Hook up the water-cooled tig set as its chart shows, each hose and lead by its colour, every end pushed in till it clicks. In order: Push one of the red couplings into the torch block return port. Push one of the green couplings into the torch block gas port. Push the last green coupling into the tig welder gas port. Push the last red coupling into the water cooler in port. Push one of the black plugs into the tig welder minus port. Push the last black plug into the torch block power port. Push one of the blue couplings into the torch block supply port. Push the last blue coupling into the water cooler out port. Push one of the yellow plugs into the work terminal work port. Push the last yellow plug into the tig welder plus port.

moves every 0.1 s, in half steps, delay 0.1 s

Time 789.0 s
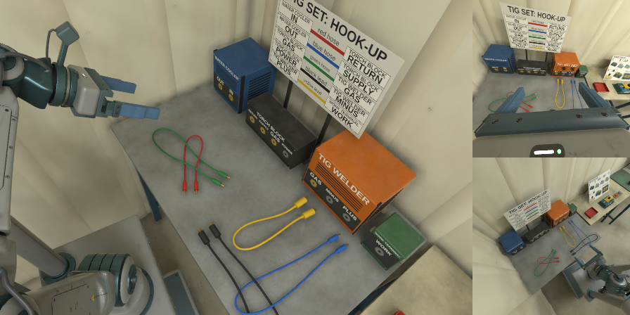C554 R461612362576554536555475421110e434607259

hold
B496500505
B486500518
B472499537
B460498553
B451497564
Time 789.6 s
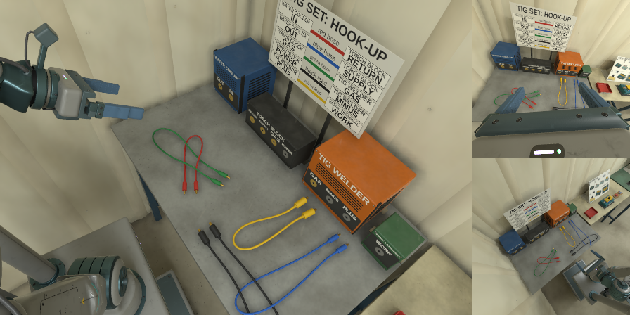C554 R446613360572554543563475426110e428607255

R498500498 B447497567
B448497566
B454497559
B463498548
B474499531
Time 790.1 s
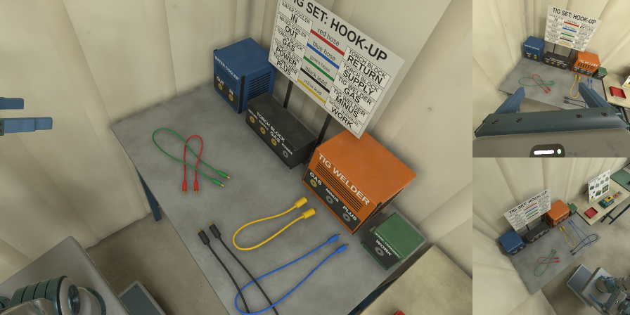C554 R406612348560554559578475443110e415607243

B489500513
R504500504 B505500510
B521500523
B534501544
B544502560
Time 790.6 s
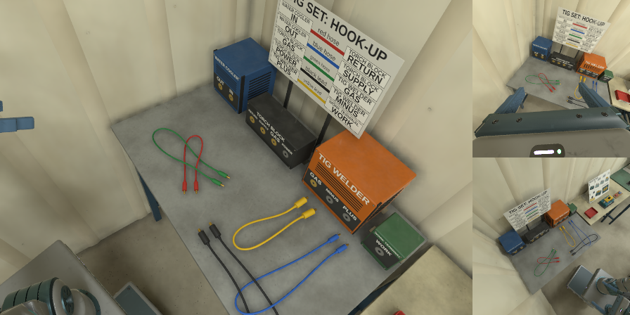C554 R405612354556554563582475449110e420607249

R500500502 B549503565
B548503562
B541502554
B530501538
B515500519
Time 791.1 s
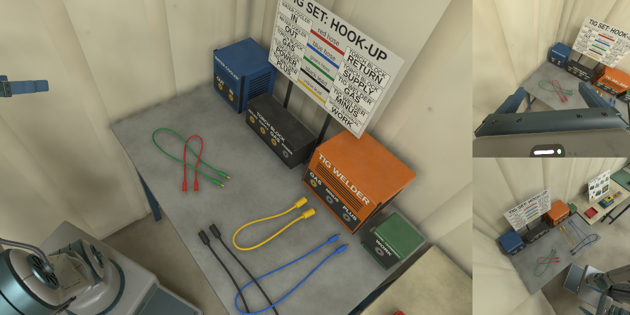C554 R400613374541554573591475467110e437607273

R500500496 B506500499
B506500479
B512500462
B517499447
R504500504 B522499437
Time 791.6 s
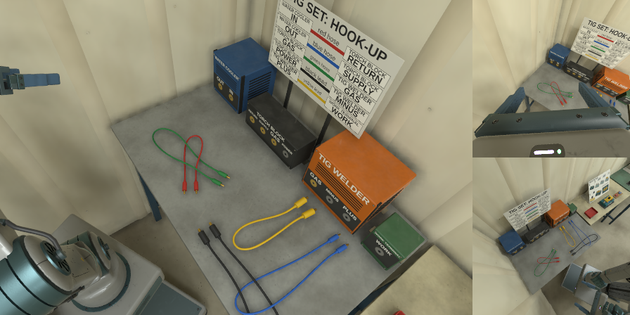C554 R412613380549554568587475457110e438607276

B524499432
B525499431
B523499433
B521499441
B516499454
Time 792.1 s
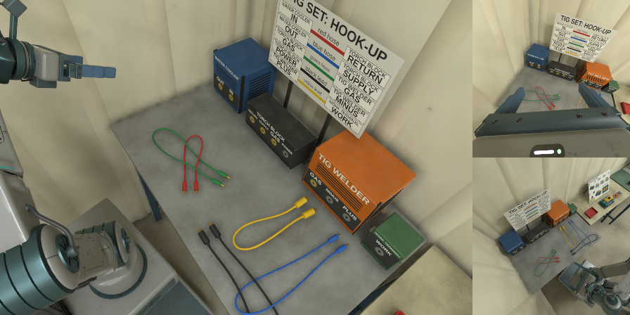C554 R437613386563554556576475439110e439607280

B511500470
B505500487
R496500498
hold
hold
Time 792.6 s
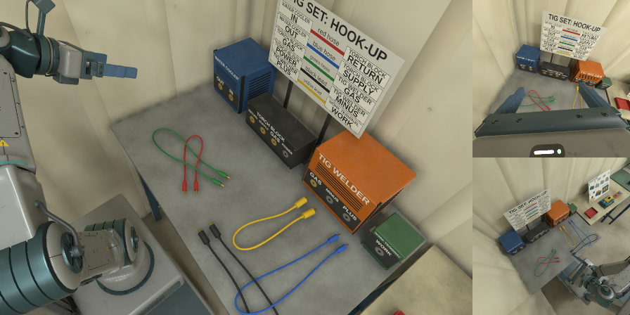C554 R443613387566554553572475435110e440607280

hold
hold
hold
R500502502
R502508508500504504500
R504520516498508508500
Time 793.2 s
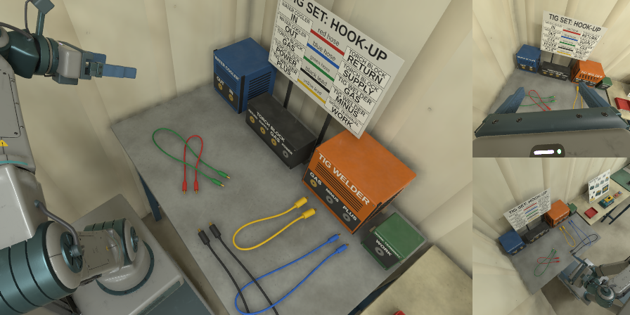C554 R443613388566554552572476435110e440607281

R505530526496512512500
R507542536496516516500
R509554542497522520500
R513564546497528524500e488480562
R515574548497534526500e488478572
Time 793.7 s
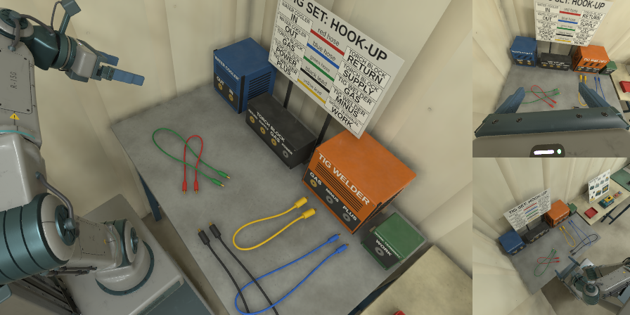C554 R446627398563568536560486421110e436602293

R517586550497540526500e484480581
R521594547497544526500e483482589
R525602545497550526500e483488597
R527610541495556524500
R529616535495562522500
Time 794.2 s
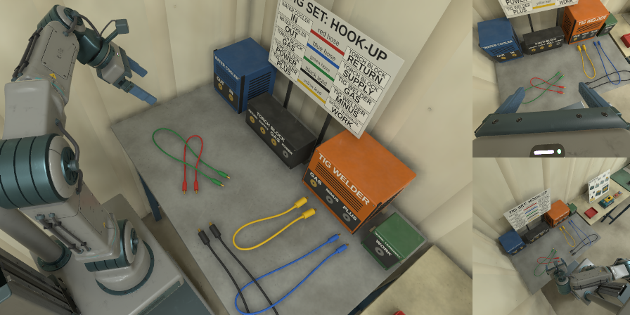C554 R452651409557582509526493404110e432598318

R533620529497566518500
R537620521496570514500
R536620513494572510500
R534620507494572506500e499528612
R534618499494572500500
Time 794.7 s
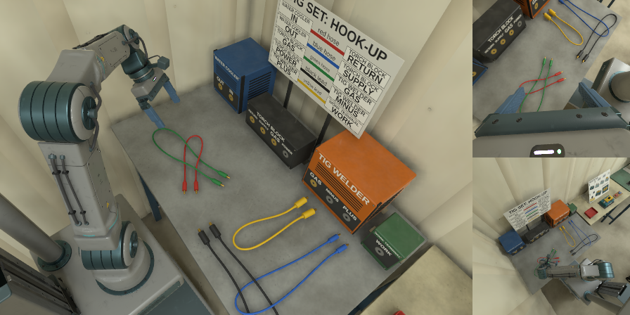C554 R461684415540587473463488408110e431603348

R534612491494570496500
R536606485492568492500
R534600483492566490500
R529592479492560486500
R527582477492554486500e510548570
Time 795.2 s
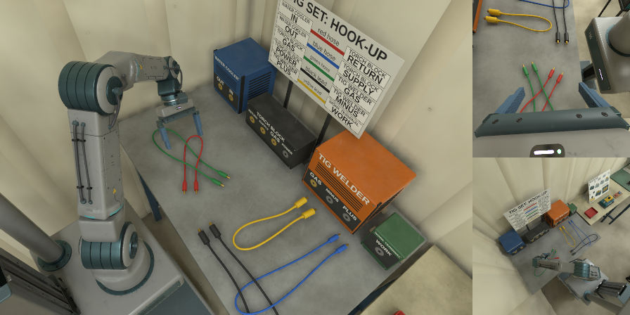C554 R470712411522582447415488448110e435615373

R525574475492550486500
R521564477492544486500
R519554479494536486500
R515542482496528488500
R512532486496520492500
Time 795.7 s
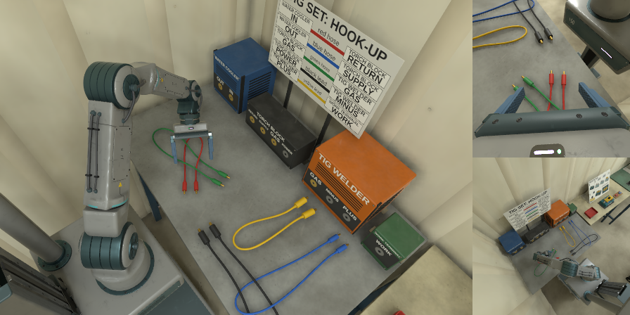C554 R475729405508575435401498486110e438625386

R508520490496514494500
R504510496
hold
hold
R500500498500500500500
hold
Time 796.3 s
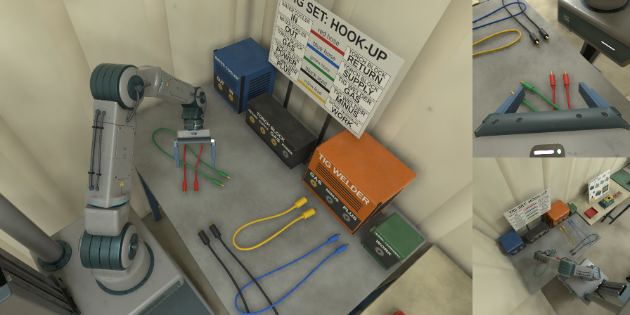C554 R476731404506574433400500490110e439628388

R500502496500500500460
R502510490500500500460
R502518484500498500460
R501522482500498500460
R499524480500498500476
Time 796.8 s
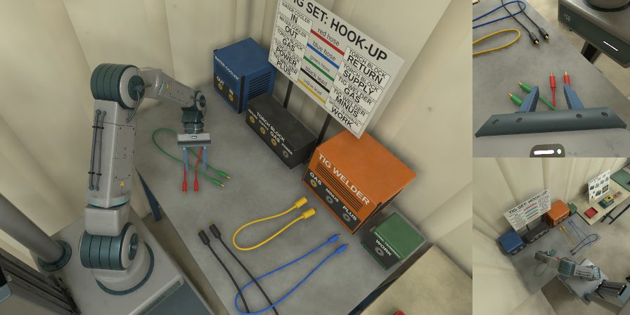C554 R476735401507574433401500490026e439628389

R499524480
R499522480500498500500
R501524480
R501528480
R501532482
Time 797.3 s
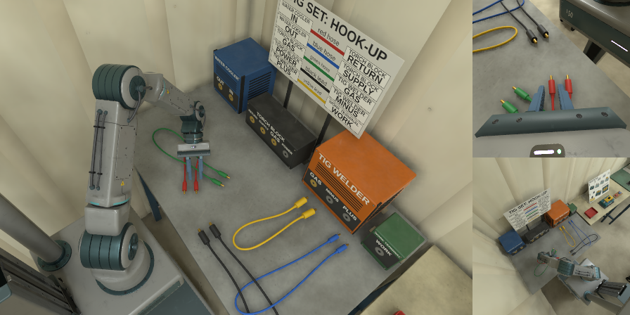C554 R476741396508574433401500488026e439630390

R502530484
R500520490502498500500
R500512494
R500510494
R502510496
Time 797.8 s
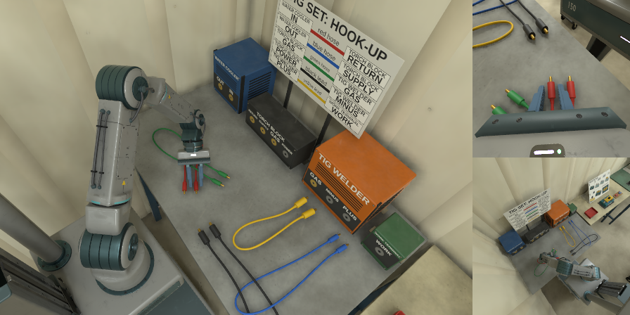C554 R476747393509575434401500488026e440631391

hold
hold
R500500500500500500474
hold
hold
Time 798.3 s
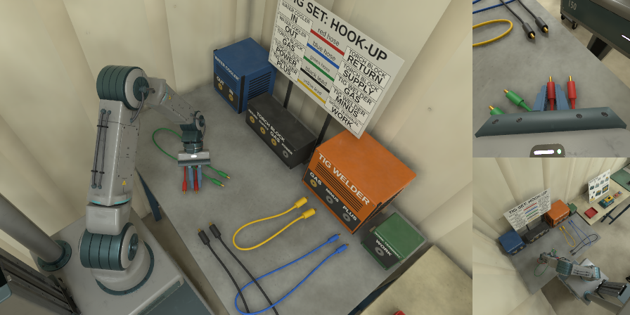C554 R476747393508575434401500488015e440632392

hold
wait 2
R502478502500498500500
R504452508500494502500
R506420512500488502500e483458460
R508396516500484500500
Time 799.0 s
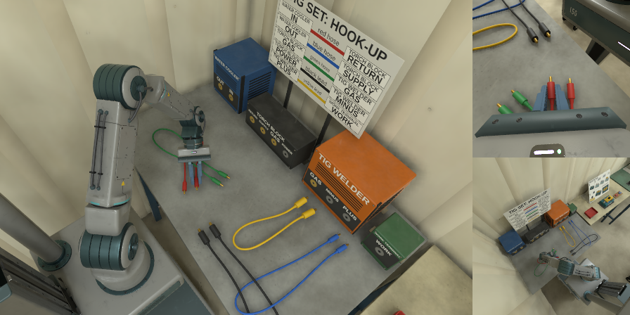C554 R477737394511575434401499483015e439626387

R509378520500482498500
R513374524498480498500
R521382535498470500500
R527394547498460500500
R534418557498452500500
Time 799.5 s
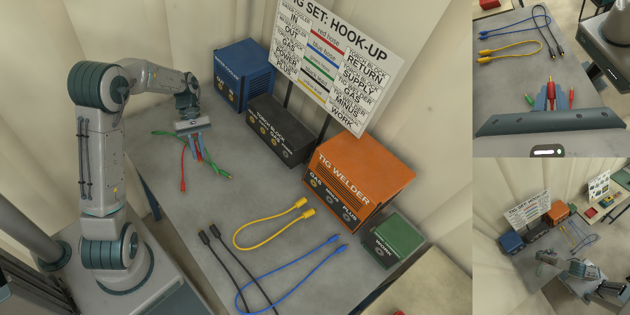C554 R483704404529575440411499455015e435614372

R536444561500450500500
R538466565500448498500
R538478565500448498500
R538488565500448500500
R538496565502448500500
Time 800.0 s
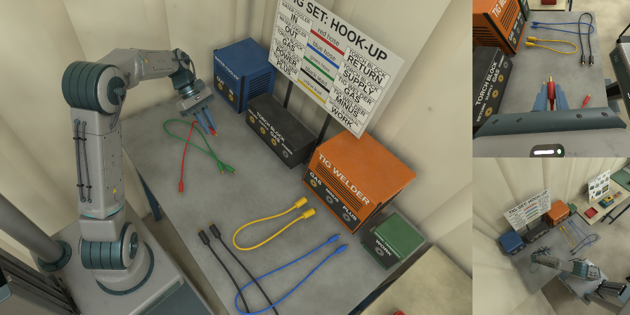C554 R492697419552574457437499422015e435613371

R536500565502448500500e498500502
R534502565502448500500
R534508565500448500500
R534514561500448500500
R532520559502448502500
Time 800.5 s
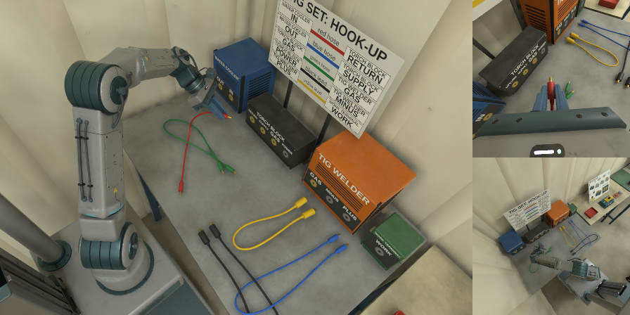C554 R502698438566574489484499401015e436614372

R530526557502448502500
R530534551502448500500
R525546547502448500500
R523566539502448502500
R523584531500450502500
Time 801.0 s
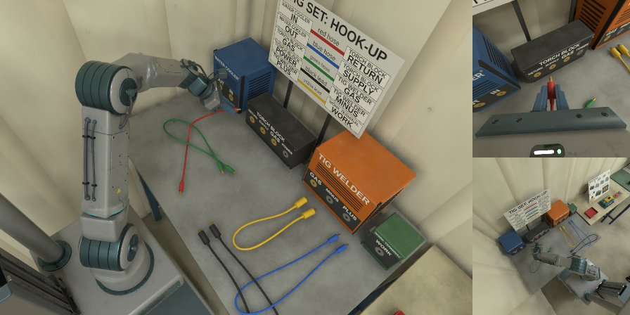C554 R509710451564574520531499405015e441615373

R521596523500452500500
R519600519502458500500
R521594517502468502500e482552565
R525582517500480502500e472562571
R527554517e488550552
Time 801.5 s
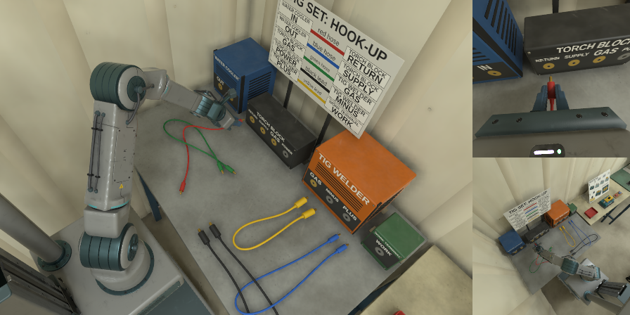C554 R515734456555574538557499418015e440627387

R525528517e511530526
R518508509e518512507
R508502502e506504502
hold
hold
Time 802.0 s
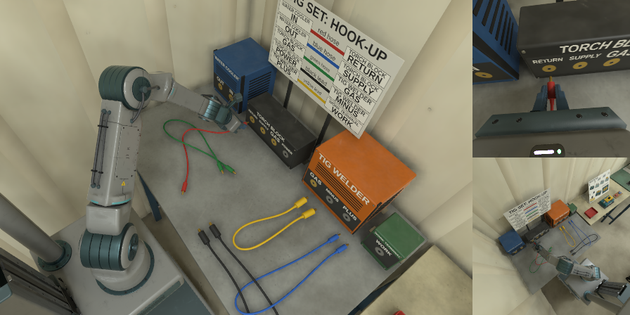C554 R518735458555574538557499418015e442631391

hold
hold
hold
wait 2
R508496506500496502500
R516494514500494502500
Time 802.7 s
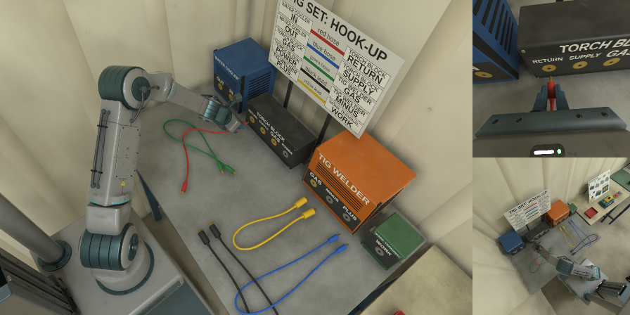C554 R518735459555574538558499418015e444631390

R520496513
R516498514502498500500
R516498514
R520498513
R520498513
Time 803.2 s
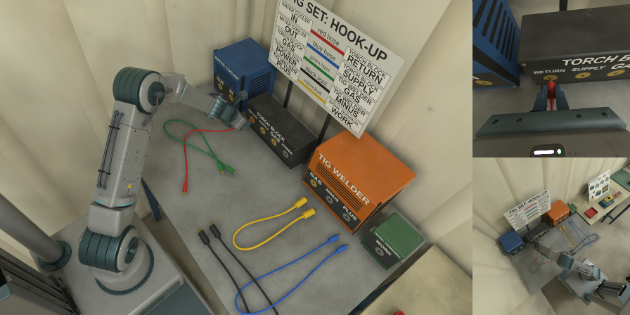C554 R523735462553575540560500420015e452631389

R520498513
R518498511
hold
R508498504
R504498500
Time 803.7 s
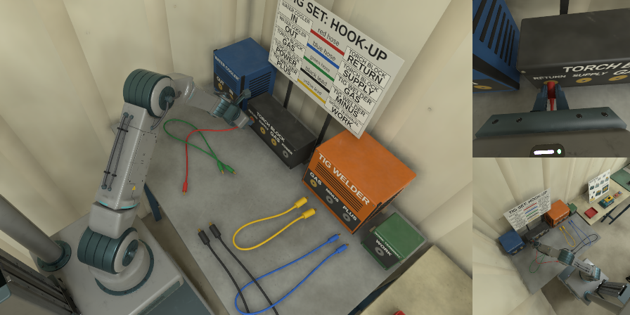C554 R525735463553575540560500420015e456631388

hold
R504498500
R502498502
hold
R504498502500500500531
hold
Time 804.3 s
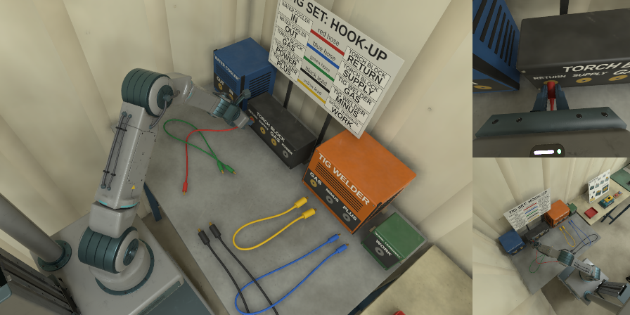C554 R525735463553575540560500420015e456631388

R504500500
hold
R496496500
R492484494500502498500
R484468484500506498500
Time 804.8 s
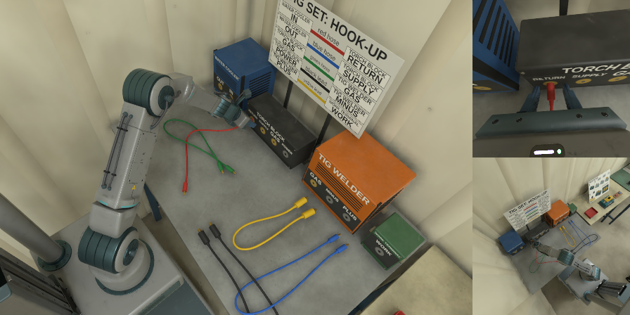C554 R525734463553575540559500420046e455631387

R473456469500518498500
R469452457500532500500
R469462451500542498500
R472476449500546498500
R477488451500546496500
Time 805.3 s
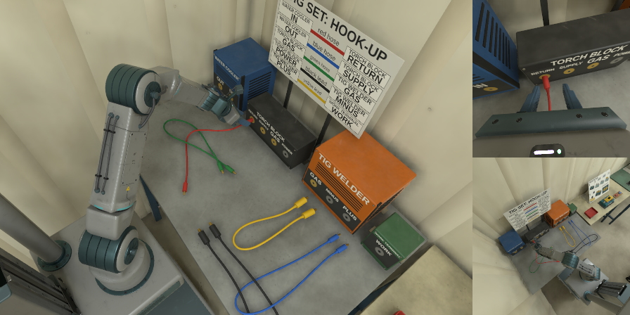C554 R517723452564573523534500406046e447623381

R481492451500548496500
R481496451500548498500
R481498453500548498500
R481500453498548496500
R479502453498546496500
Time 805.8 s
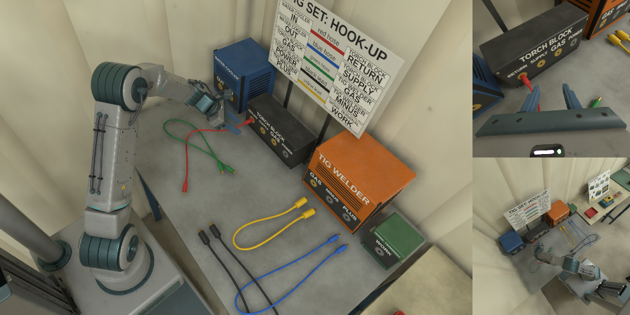C554 R512722441570572497495500400046e441623383

R477506453498546498500
R476512449498548498500
R474518449498548498500e487520522
R472526449498546496500e489522522
R470540449498540498500e495524524
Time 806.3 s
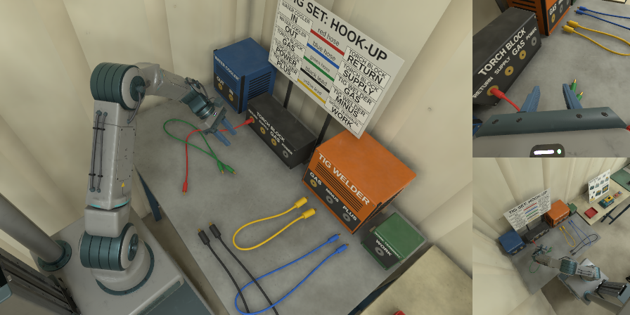C554 R504726426562570464450500413046e439628388

R473552453498532498500e499524524
R479546465500520500500e501520518
R487534480500510500500
R496516490
hold
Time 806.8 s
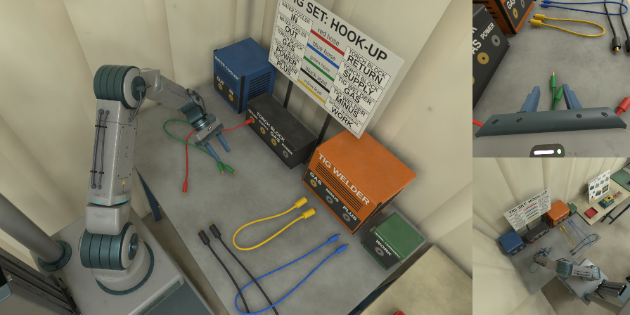C554 R500736419556569454437500423046e438632392

hold
hold
R510510492498506498480
R519520481496510494500
R523528477494510494500
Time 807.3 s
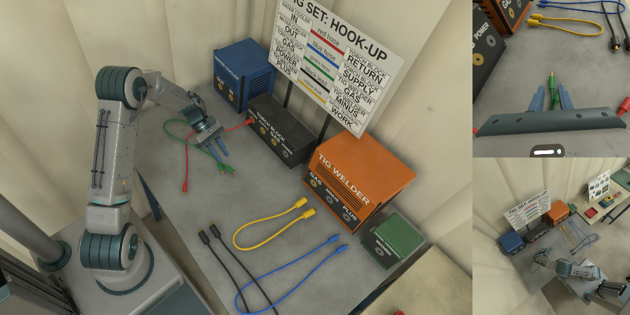C554 R502738416555567451434500425026e439634394

R521532477494508494500
R517532481496506496500
R514530488
R510522492
R504518496
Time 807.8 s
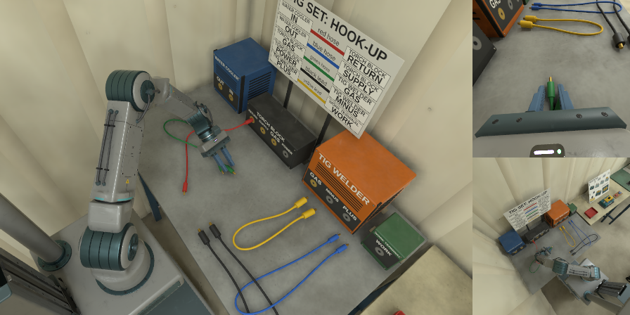C554 R507745412555564446430499428025e442640398

R500516500502500500475
hold
hold
R496514504
hold
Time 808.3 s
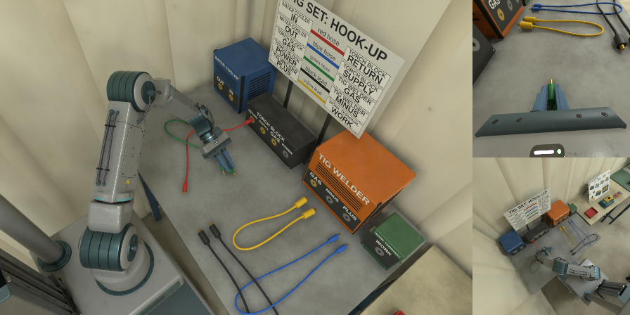C554 R507745411555563446430499428015e442641398

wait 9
R494510504
R498492506
R502468510504494500500
R514430512502486500500
R522410513502476500500
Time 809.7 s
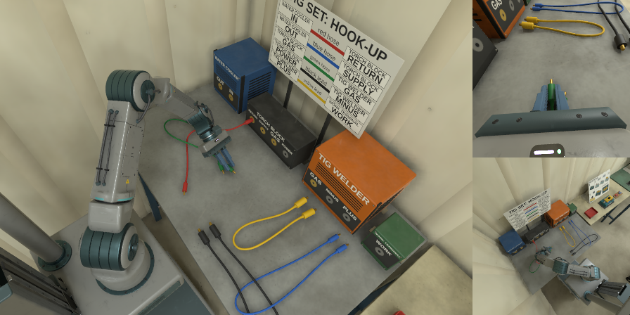C554 R507741413557564448433500426015e441635394

R532422515502466502500
R537446519500456502500
R537468519500450502500
R533480519502450502500
R531488517502450502500
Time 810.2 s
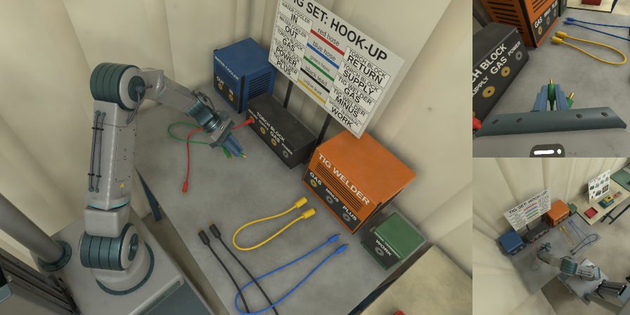C554 R516725417570565473464500407015e440623382

R531494519502450504500
R529498519500448504500
R529498519500450502500e497486482
R527502519500450502500e496492490
R527504519500450504500e508494492
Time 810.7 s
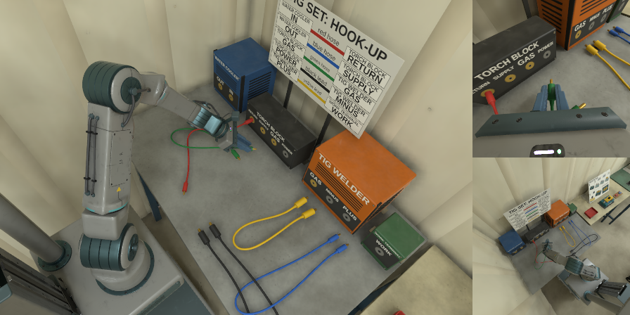C554 R525724423573567510514500401015e440618377

R526506515500454504500e537490479
R526510513500458504500e567488466
R524512515500462504500e581490462
R525516517500466502500e583498466
R529530523502472500500
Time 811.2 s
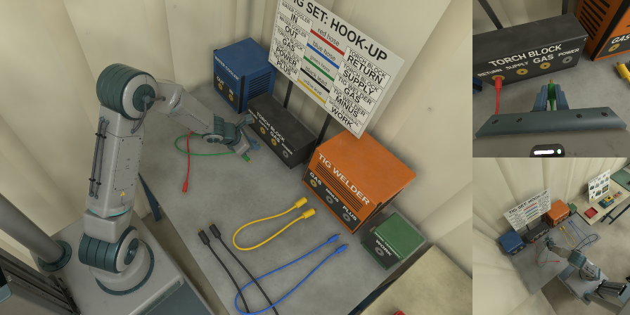C554 R531727427563570535549500413015e456616370

R535546525502480500500
R535538525502488500500
R527520521502494500500e548522499
R514506512e528510495
R506502504
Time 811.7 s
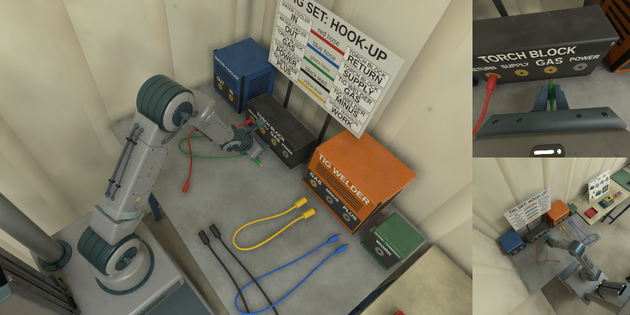C554 R539735432559570542557501418015e471622369

hold
hold
hold
hold
hold
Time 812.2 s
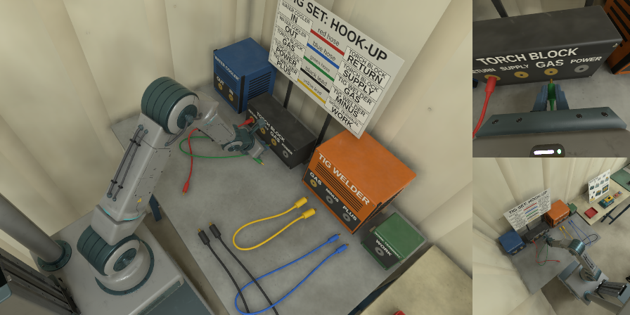C554 R539735432559569542557501418015e471622369

hold
hold
hold
hold
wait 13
R504496500500496498500
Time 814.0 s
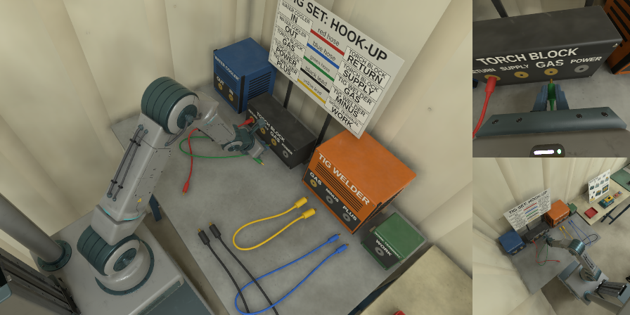C554 R539735432559569542558501418015e471622369

R506492502502494494500
R510490502504494494500
R510492504504494494500e523502481
R510496506
R510498506
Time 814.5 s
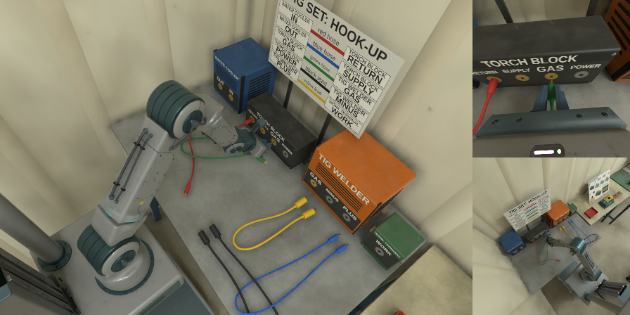C554 R541733433560566546561499421015e475623366

R508498508
R508500506
R510500506e512506496
R510500508
R512500508
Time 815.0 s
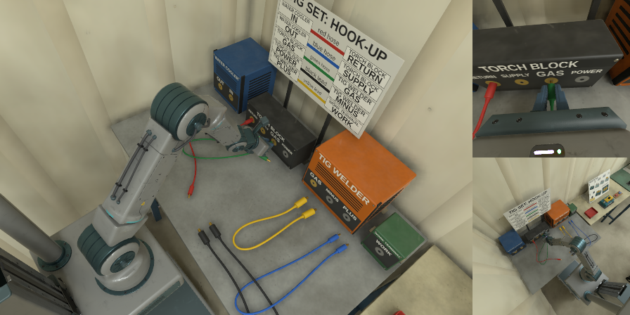C554 R543733435559566546561499421015e477624366

R512500510
R512500510
R516500512502500498500
R518498513e516508498
R520498515
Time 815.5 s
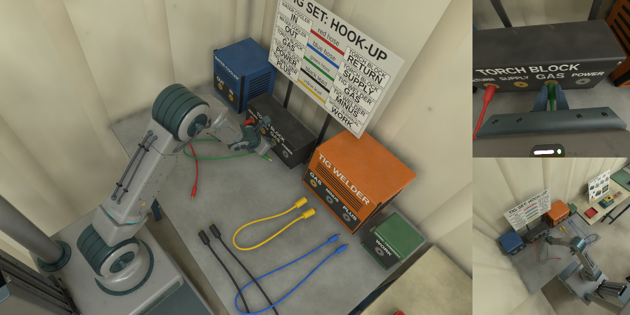C554 R545733436559567545561500421015e478625366

R520496515
R522496515
R527496519
R527498519
R502500502502500498500
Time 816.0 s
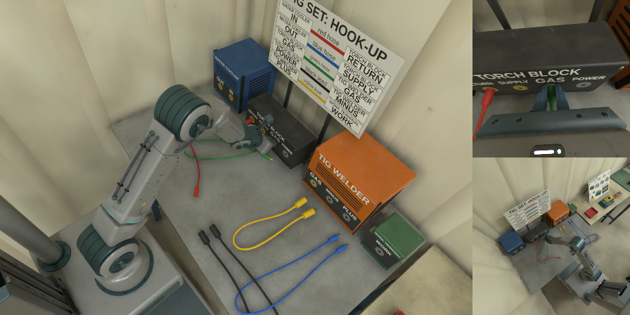C554 R546733436559568545561500421015e478626367

hold
hold
hold
hold
hold
R502496500504498496500
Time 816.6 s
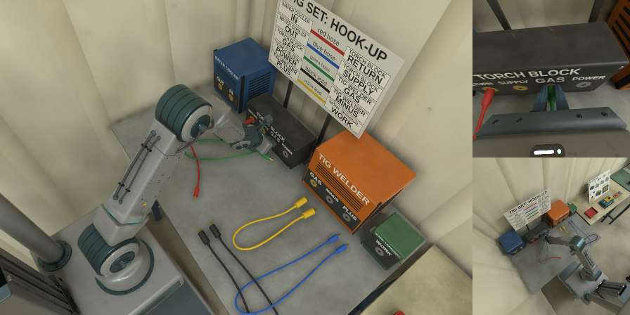C554 R546733436559567545561500421015e478625367

hold
R502498500502500498500
hold
hold
R500498500500500500531
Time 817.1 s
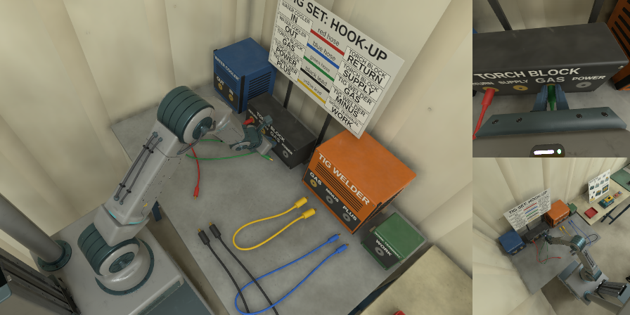C554 R546733436560566546561500421015e479625366

hold
hold
hold
R500498498
R492484492500502500500
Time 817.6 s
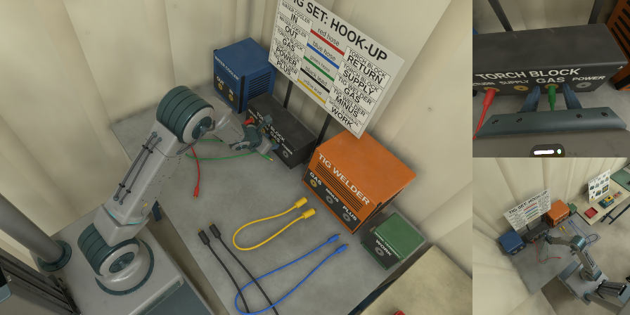C554 R546733436560566546561500421046e479625365

R484468484498506500500
R477460479496518502500
R475460477494530506500
R479470483496534506500
R488480488498532506500e421500544
